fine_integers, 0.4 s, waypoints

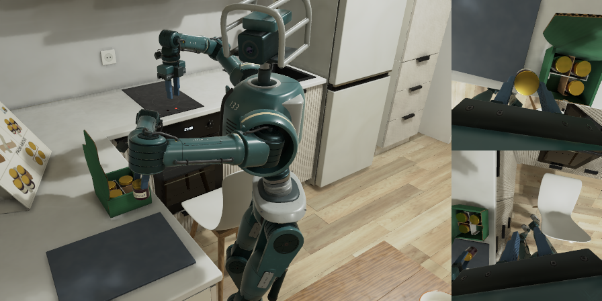R 339 -289 303, 1 0 -100, -59 -81 0, 30. L 423 74 146, 20 13 -97, 52 -85 0, 48. Base. Camera 179 1115 839, -3 -87 -49, -100 3 0
33885,-28901,30281,-29891,9668,-94,3037,42323,7353,14599,-29389,-8315,-3443,4790,0,0,0

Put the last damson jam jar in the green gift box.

33845,-28873,30248,-29881,9665,-89,3037,47170,-2044,14467,-29416,-8439,-3402,3810,1,0,0
